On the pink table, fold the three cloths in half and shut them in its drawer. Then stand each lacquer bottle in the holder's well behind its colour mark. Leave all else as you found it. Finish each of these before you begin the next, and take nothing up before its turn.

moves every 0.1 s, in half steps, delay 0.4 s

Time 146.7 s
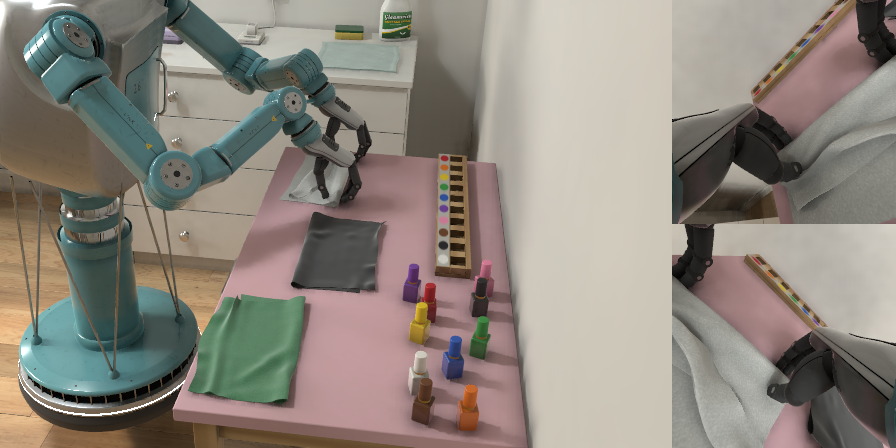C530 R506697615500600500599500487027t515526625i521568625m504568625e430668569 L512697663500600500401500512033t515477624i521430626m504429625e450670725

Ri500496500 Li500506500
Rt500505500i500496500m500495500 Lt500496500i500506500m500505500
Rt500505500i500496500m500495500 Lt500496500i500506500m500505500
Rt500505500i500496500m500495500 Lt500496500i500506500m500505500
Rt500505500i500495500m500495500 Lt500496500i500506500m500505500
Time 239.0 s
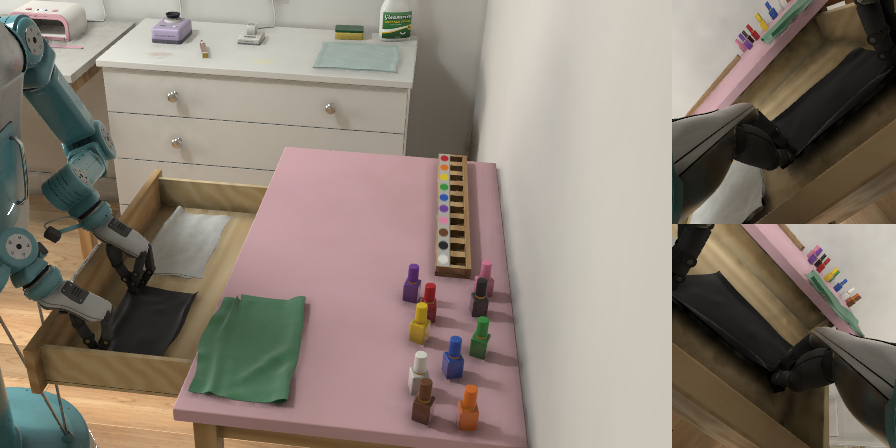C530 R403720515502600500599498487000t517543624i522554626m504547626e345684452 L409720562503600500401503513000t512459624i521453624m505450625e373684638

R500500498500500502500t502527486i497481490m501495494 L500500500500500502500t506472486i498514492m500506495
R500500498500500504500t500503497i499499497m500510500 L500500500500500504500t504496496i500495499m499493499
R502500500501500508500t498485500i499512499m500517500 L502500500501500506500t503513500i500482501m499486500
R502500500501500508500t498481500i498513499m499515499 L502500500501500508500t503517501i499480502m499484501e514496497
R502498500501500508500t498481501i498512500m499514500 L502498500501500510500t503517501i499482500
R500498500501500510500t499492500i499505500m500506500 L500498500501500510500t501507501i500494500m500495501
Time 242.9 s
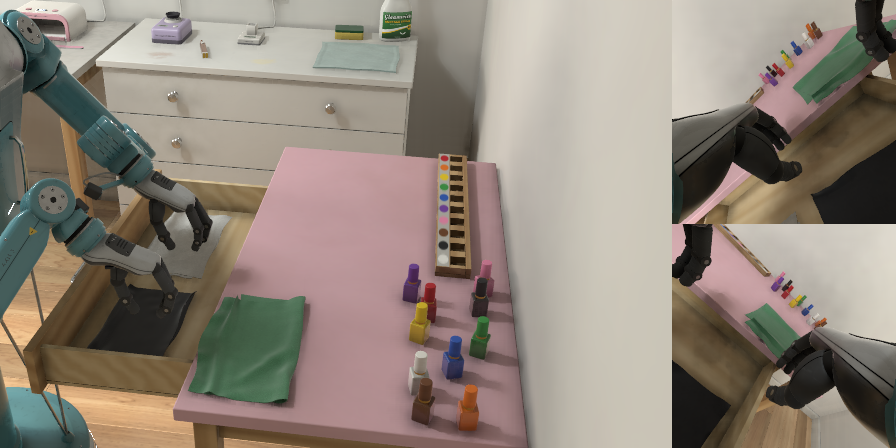C530 R432688501513599498598487488031t515523624i522569625m504570625e366675449 L438688549513599499402513513032t515476624i521430625m504430626e398678619

R564486460500500502500 L564486460e532470461
R564492462 L562492461
R562496463502500502500 L562496463500500502500
R560500463502500504500 L560500463500500504500
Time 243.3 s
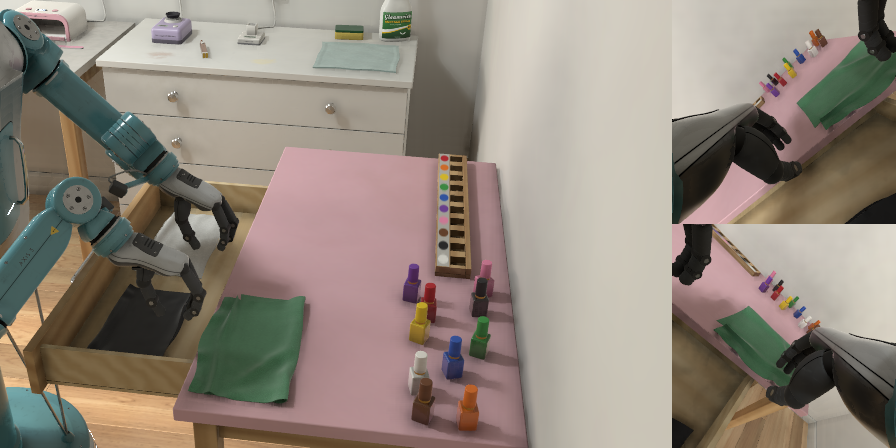C530 R445683493513599498598487488031t515523624i521569625m504570625e372670446 L451683541513599499402513512032t515476624i521430625m504430626e405673610

R560502463500500504500 L560502463500500504500
R557504465500500504500 L557504465500500504500
R555506469502500504500 L555506467500500504500
R553508471502502504500 L551510468500502504500e519460468
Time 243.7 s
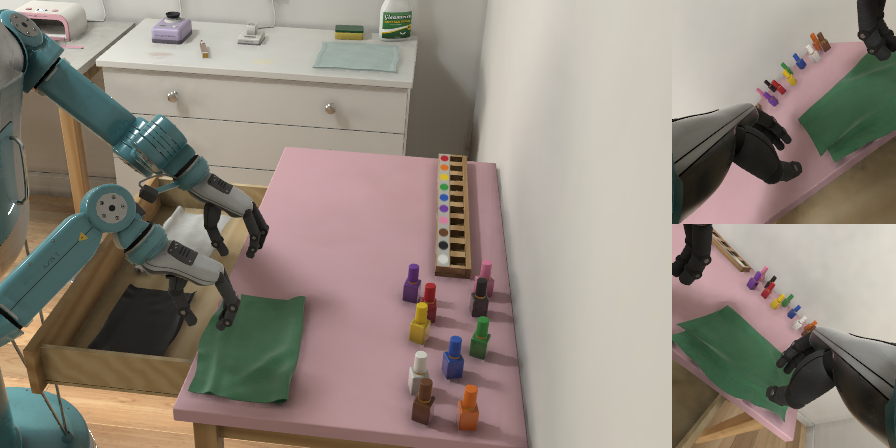C530 R458681485510599499599490488031t515523624i521569625m504570625e377666445 L464681533510599499401510513032t515476624i521430625m504430626e411666601

R549510470500502504500 L549512470500502504500e522452474
R545510474500500504500 L547512474500500504500e520452474
R542512476500500504500 L542512476500500504500e515454471
R538512479 L536512479e511456471
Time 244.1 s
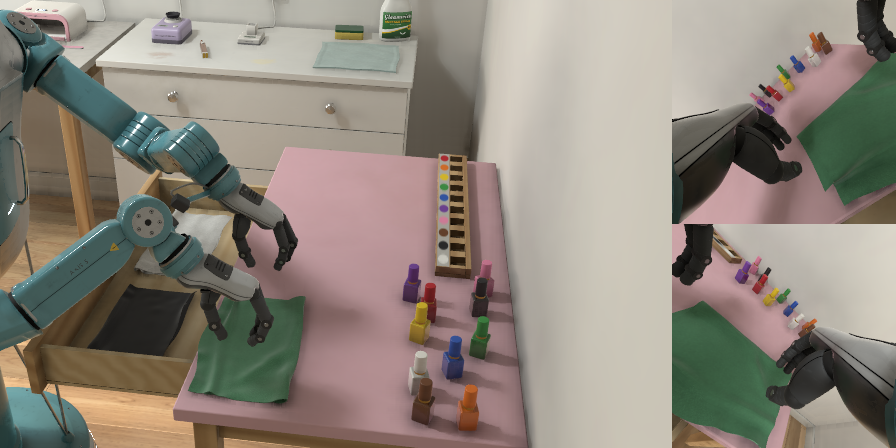C530 R470683478506600500599494487031t515523624i522569625m504570625e383662447 L476682526506600500401506513032t515476624i521430625m504430626e415660591

R532510483500500502500 L532512483500500502500e506460472
R517506489 L519508490e504476482
R506504497
hold
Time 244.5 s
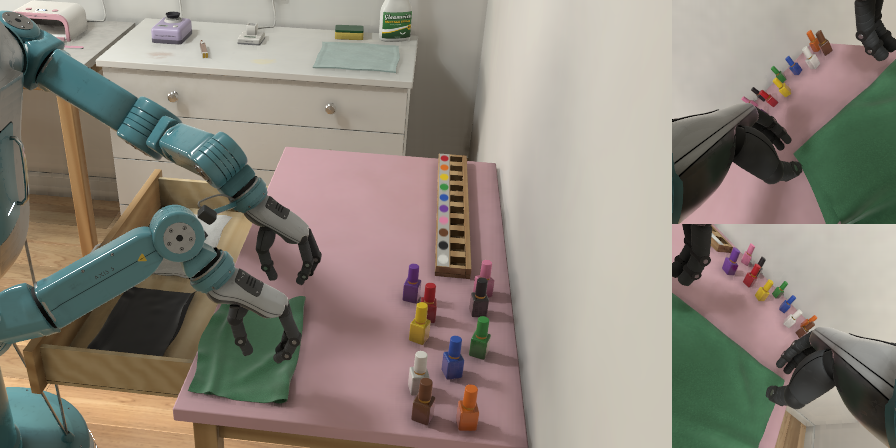C530 R480685472502600499599497487031t515523624i522569625m504570625e388658450 L486685520502600500401502513032t515476624i521430625m504430626e419649585

hold
R500500500 L500500500
hold
R500504500t500499500i500502500m500502500 L500504500t500502500i500499500m500498499
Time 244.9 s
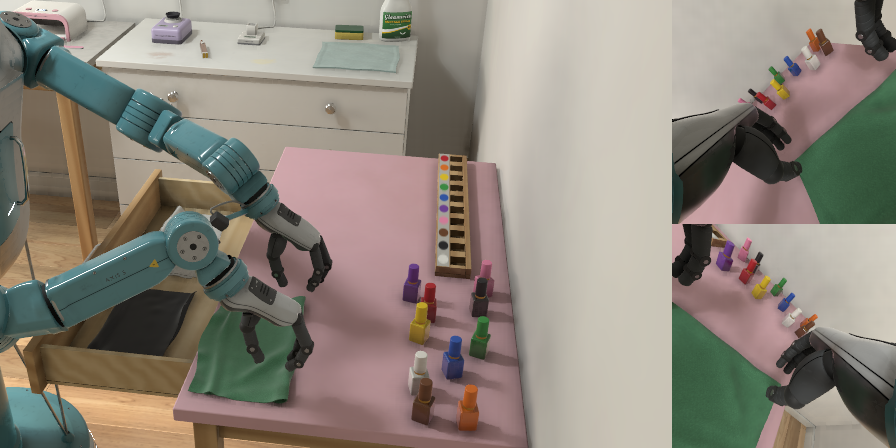C530 R483686470502600499599498487031t515523624i522569625m504570625e391656451 L489686518502600500401502513032t515476624i521430625m504430626e420643580

R502512498 L500512498
R504520496502500502500 L500520498500500502500i500499500m500499500e498496496
R506524497 L500524498e500494496
R506524497500500502500 L502524498e500496496
R504524496 L500524498500500502500e499498494
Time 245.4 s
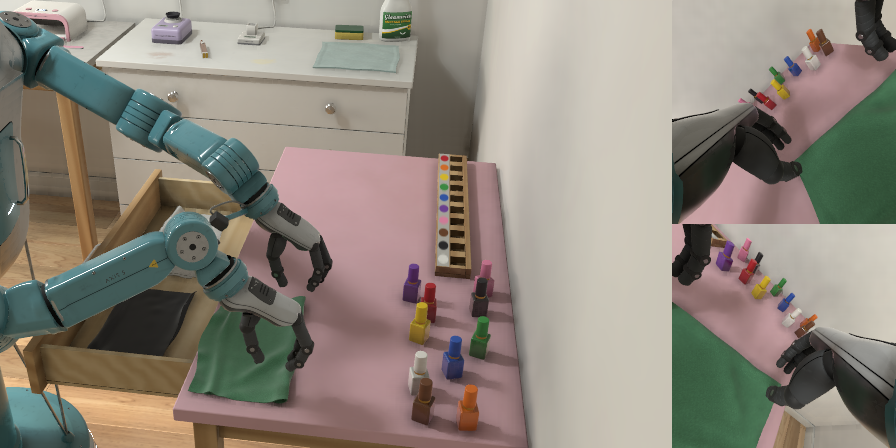C530 R483687470502600499599498487033t515523624i522570625m504571625e391656451 L489687518502600500401502513033t515477624i521429625m504429625e420644581

R504520498 L500520498e499498494
R502520500 L500518498e500500496
R502518500 L500518500e500500498
R500514500 L500514500e500498498
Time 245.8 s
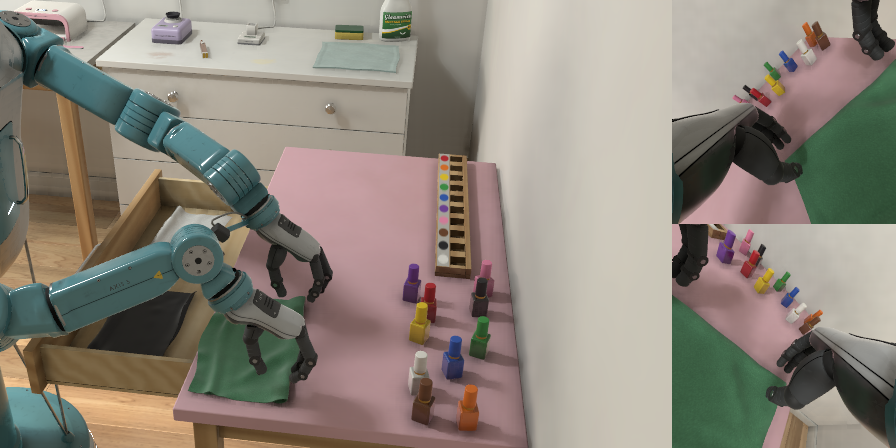C530 R484692470500600500599500487034t515523624i522571625m504572625e391657453 L489692518501600500401501513035t515478624i521429625m504429625e420643580

R500510500 L500510500e500496498
R500508500 L500508500e502496500
hold
R500502500
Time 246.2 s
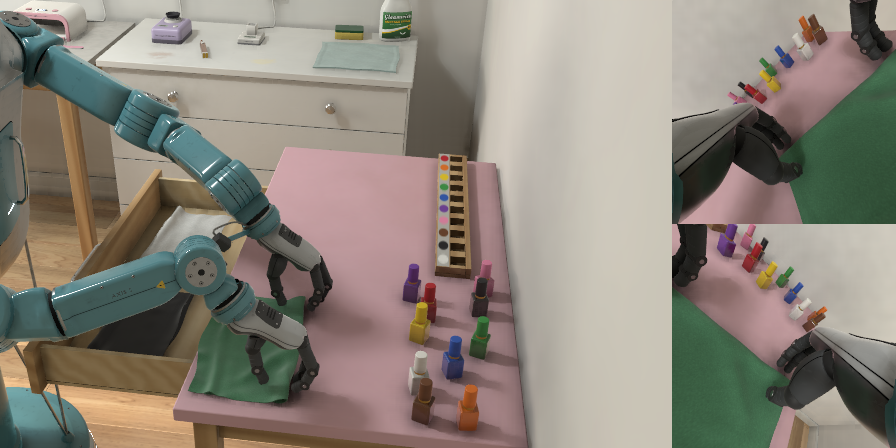C530 R485696469500600500599500487034t515523624i522571625m504572625e391658453 L489696517500600500401500513035t515478624i521429625m504429625e419643579

L500500500
hold
hold
Rt500504500i500496500m500496500 Lt500495500i500505500m500505500
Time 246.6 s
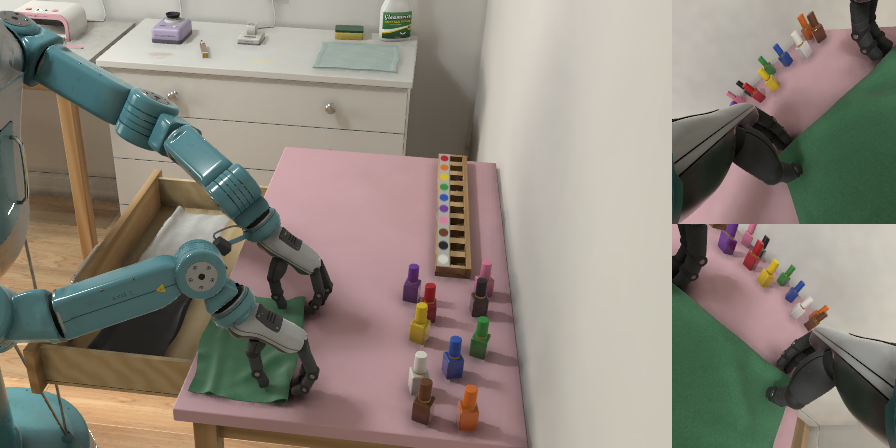C530 R484697469500600500599500487034t515523624i522571625m504572625e390658454 L489697517500600500401500513035t515478624i521429625m504429625e420642579

hold
R500502500t500504500i500496500m500496500 L500502500t500495500i500505500m500506500
Rt500503500i500496500m500496500 Lt500496500i500505500m500506500
Rt500503500i500496500m500496500 Lt500496500i500505500m500506500
Rt500503500i500496500m500496500 Lt500495500i500506500m500506500
Rt500503500i500496500m500496500 Lt500495500i500506500m500506500
